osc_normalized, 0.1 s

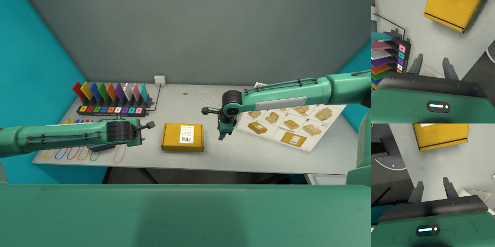R 459 -168 174, -1 -1 -100, 100 -4 -1, 50. L 460 215 170, 49 -3 -87, -86 -14 -49, 50. Base. Head 0 55. Camera 127 1 732, 57 0 -82, 0 -100 0

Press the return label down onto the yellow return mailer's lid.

done
